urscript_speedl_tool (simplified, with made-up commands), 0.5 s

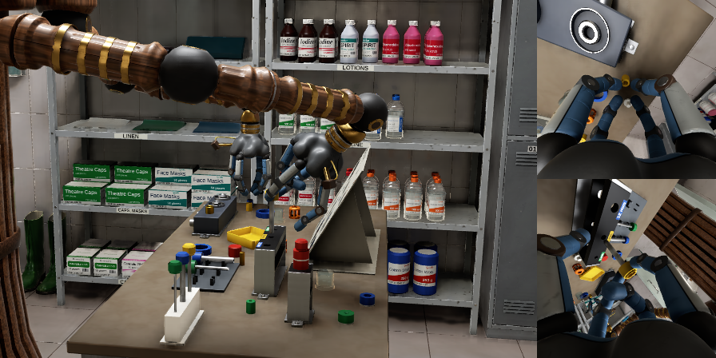R 24 389 1686, -67 69 28, -59 -72 36, 46, tips 0 -91 179, 24 -2 181, 0 -26 113, -21 2 181. L -52 532 2343, 0 100 0, -86 0 51, 28, tips 0 24 179, 24 0 179, 0 -24 178, -24 0 178. Base. Camera 601, 0 21 98, 100 -1 0

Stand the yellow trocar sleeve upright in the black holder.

right: speedl(in_tool([-0.003, -0.021, 0.020, 0.00, 0.01, 0.01]), a=5)
right: rq_move(195)
right: set_thumb([0.000, 0.000, 0.000])
right: set_index([0.000, 0.000, 0.000])
right: set_middle([0.000, 0.000, 0.000])
right: set_ring([0.000, 0.000, 0.000])
left: speedl(in_tool([0.000, 0.000, 0.000, 0.00, 0.00, 0.00]), a=5)
left: rq_move(218)
left: set_thumb([0.000, 0.000, 0.000])
left: set_index([0.000, 0.000, 0.000])
left: set_middle([0.000, 0.000, 0.000])
left: set_ring([0.000, 0.000, 0.000])
set_base([0.000, 0.000, 0.000])
